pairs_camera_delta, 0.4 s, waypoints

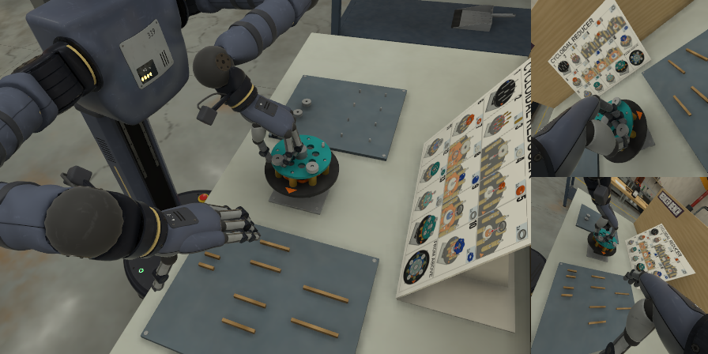R -92 116 610, 10 68 73, 77 -51 37, 96, tips 15 -26 115, 21 119 115, 4 121 117, -12 121 113, -28 117 92. L 24 -39 844, 10 67 73, -96 -13 25, 17, tips 15 -30 124, 24 -62 125, 6 -63 125, -10 -41 59, -21 -40 53. Base. Camera 707, -9 -68 -73

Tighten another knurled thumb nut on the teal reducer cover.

R: position x=+0 y=+0 z=+0 thumb thumb_x=+0 thumb_y=+0 thumb_z=+0 middle middle_x=+0 middle_y=+0 middle_z=+0 little little_x=+0 little_y=+0 little_z=+0 | L: position x=+1 y=+0 z=+0 rotation rx=+2.1 ry=+12.1 rz=+13.6 grip=-15 thumb thumb_x=+0 thumb_y=-13 thumb_z=-3 index index_x=-1 index_y=+7 index_z=-2 middle middle_x=+0 middle_y=+4 middle_z=-2 ring ring_x=+0 ring_y=-1 ring_z=-2 little little_x=+0 little_y=-2 little_z=-2 | base forward=+0 left=+0 turn_left=+0.0
